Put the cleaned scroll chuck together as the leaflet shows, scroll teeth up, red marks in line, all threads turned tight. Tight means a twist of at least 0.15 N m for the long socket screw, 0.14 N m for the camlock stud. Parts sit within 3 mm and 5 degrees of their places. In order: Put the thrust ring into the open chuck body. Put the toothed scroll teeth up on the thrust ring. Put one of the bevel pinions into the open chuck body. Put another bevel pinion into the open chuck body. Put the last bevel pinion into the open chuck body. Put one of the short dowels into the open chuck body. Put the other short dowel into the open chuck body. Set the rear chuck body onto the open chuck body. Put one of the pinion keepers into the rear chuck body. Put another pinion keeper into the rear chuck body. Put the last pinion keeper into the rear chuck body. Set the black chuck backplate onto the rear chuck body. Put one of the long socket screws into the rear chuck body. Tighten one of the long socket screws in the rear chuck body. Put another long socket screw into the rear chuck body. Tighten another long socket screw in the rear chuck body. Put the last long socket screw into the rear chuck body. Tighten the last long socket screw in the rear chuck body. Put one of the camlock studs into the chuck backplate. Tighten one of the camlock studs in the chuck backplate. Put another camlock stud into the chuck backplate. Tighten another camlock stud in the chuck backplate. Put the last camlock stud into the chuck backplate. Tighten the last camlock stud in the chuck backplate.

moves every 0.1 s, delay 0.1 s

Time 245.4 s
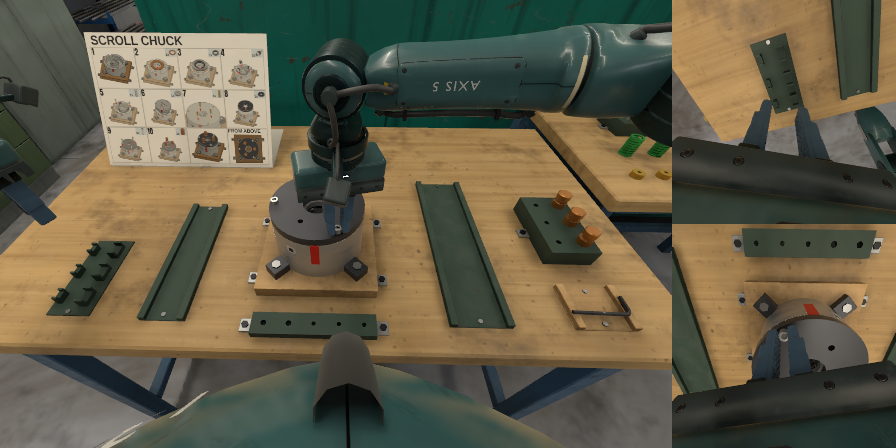C547 R499583325500600499403500477011e571521307 L390578326500600500586500448029e367537256 E502547

hold
R500500500500511500500
R500500500500522500500
R500500500500527500500
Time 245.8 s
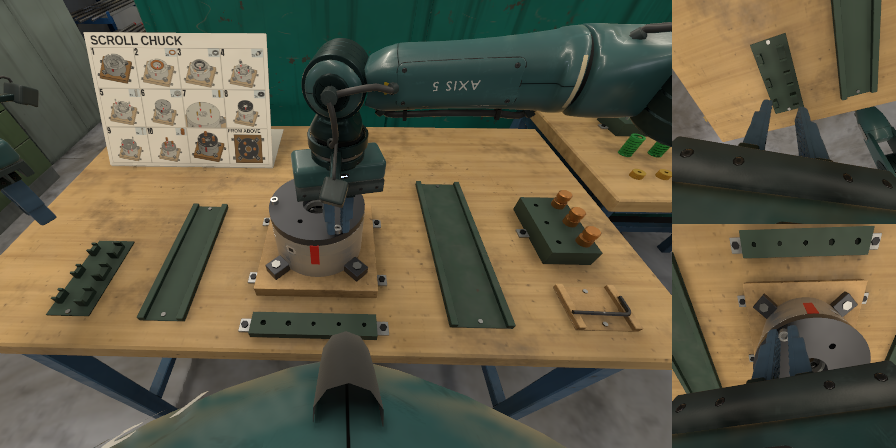C547 R499583326500600500400500496012e571521306 L390578326500600500586500448029e367537256 E502547

R500500500500527500500
R500500500500523499500
R500500500500518499500
R500500500500510500500
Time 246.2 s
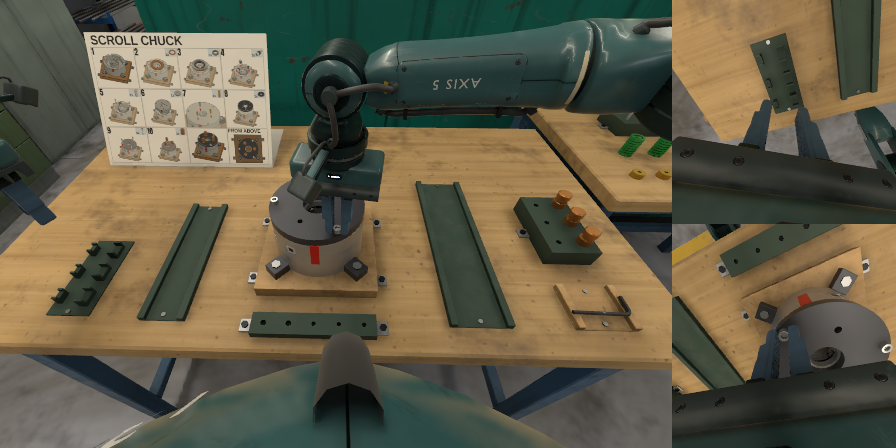C547 R499583326500600500403500526012e571520306 L390578326500600500586500448029e367537256 E502547

hold
R500500500500501500500
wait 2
R500500500500500500524
hold
